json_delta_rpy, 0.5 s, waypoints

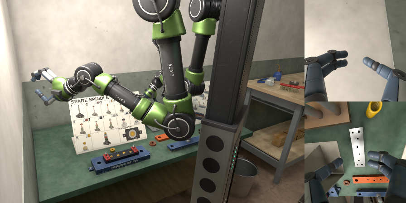R 442 -363 896, 5 6 -100, -53 -84 -7, 55, tips 0 -37 134, 12 35 135, -12 35 135. L 511 355 1235, 96 29 4, 4 2 -100, 32, tips 0 25 129, 12 -24 131, -12 -24 131. Base. Camera -243 798 1489, 46 -81 -37, -86 -51 4

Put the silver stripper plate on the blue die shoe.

{"right": {"position": {"x": -21.5, "y": 8.4, "z": -80.6}, "rotation": {"roll": 0.7, "pitch": 0.2, "yaw": 2.2}, "thumb": {"thumb_x": 0.0, "thumb_y": 0.2, "thumb_z": -0.7}, "index": {"index_x": 0.0, "index_y": 0.3, "index_z": 0.1}, "middle": {"middle_x": 0.0, "middle_y": 0.2, "middle_z": -0.1}}, "left": {"position": {"x": 0.1, "y": -0.1, "z": -0.1}, "rotation": {"roll": 0.1, "pitch": 0.0, "yaw": 0.0}, "thumb": {"thumb_x": 0.0, "thumb_y": -0.4, "thumb_z": -0.3}, "index": {"index_x": 0.0, "index_y": 0.2, "index_z": -0.1}, "middle": {"middle_x": 0.0, "middle_y": -0.3, "middle_z": -0.1}}, "base": {"forward": 0.0, "left": 0.1, "turn_left": 0.0}}
